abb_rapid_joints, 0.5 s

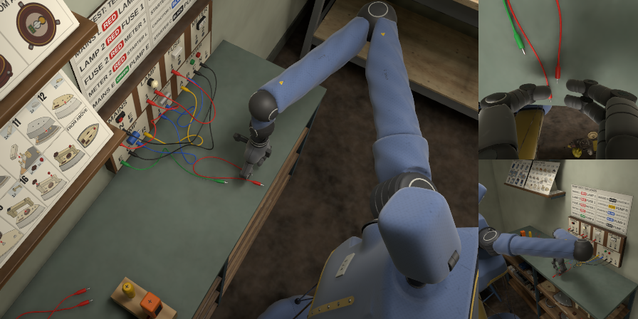R joints 109 70 -120 136 -76 -5 -108, 496 -393 60, 0 1 -100, -14 -99 -1, 22, tips 0 -23 159, 15 22 160, -15 21 160. Torso joints 683. Base. Camera 354 367 1489, 12 -47 -87, -92 -37 7
MoveAbsJ [108.6,69.9,-120.2,135.6,-76.2,-4.7,-108.4], vmax, fine, tool0;
g_MoveTo 22.3;
Set_thumb [0.0,-23.2,158.5];
Set_index [15.2,21.9,160.0];
Set_middle [-15.2,21.3,160.2];
Set_torso [683.4];
Set_base [0.0,0.0,0.0];

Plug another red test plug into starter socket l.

MoveAbsJ [106.5,69.0,-120.4,133.3,-74.6,-6.0,-109.9], vmax, fine, tool0;
g_MoveTo 22.8;
Set_thumb [0.0,-23.1,158.5];
Set_index [15.2,22.3,159.9];
Set_middle [-15.2,21.5,160.4];
